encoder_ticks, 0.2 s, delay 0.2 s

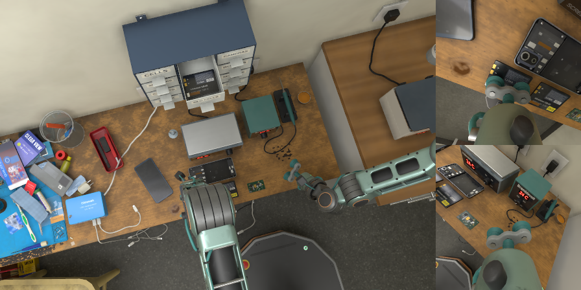R joints 87 23 47 117 5 60 84, 502 -51 112, 70 32 -64, 68 -57 46, 40. L joints 102 -3 -8 96 -8 -6 -166, 494 269 19, 0 0 -100, 21 -98 0, 40. Torso joints 751. Camera 395 223 1281, 21 -5 -98, -25 -97 0
3034,2311,2584,3376,2103,2732,2999,40,3210,2019,1961,3138,1956,1975,159,40,751

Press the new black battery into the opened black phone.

3033,2310,2584,3374,2102,2732,2999,40,3173,1999,1930,3107,1923,1981,183,40,751
